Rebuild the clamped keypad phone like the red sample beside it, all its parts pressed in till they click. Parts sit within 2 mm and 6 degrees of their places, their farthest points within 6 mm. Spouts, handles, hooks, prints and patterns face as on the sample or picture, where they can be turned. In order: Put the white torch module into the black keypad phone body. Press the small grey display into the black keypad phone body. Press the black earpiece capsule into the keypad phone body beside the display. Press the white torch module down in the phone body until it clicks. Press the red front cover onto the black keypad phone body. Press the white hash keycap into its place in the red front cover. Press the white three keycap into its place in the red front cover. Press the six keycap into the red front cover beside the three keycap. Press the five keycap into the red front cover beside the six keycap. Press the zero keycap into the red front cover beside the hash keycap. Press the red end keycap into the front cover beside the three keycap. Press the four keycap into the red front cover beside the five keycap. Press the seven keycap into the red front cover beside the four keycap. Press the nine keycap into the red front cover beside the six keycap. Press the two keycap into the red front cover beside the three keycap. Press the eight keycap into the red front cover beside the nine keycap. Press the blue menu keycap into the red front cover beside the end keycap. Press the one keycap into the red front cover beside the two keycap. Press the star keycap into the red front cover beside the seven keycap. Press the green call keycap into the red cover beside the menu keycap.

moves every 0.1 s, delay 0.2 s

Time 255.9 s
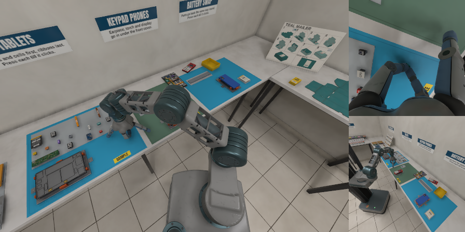C554 R431668338500600500516500401000t500493657i612500648m500507658r388500648e495578316

R507479504500505500500e509493500
R515469508500511500500i496500502r502500501e518488500
R524471513500515500500i494500503r504500503
R530481517500518500500i493500503r505500503
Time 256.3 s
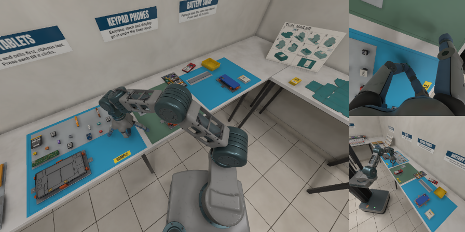C554 R432664339500600500513500401000t500493657i605500652m500507658r392500651e497576316

R533492519500519499500
R533497519500519499500i497500502r499500499
R533500518500518500500r501500500
R533500518500518500500
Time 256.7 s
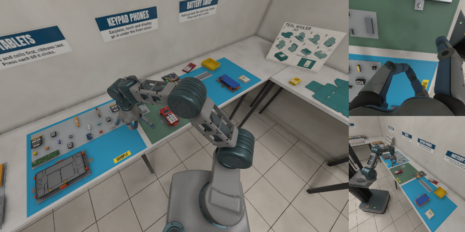C554 R444655346500600500488500401000t500493657i598500655m500507658r396500653e508571317

R533500519500519500500r503500502
R532500519500519500500r504500502
R533500519499518499500
R533500519500518500500i500500499r501500500
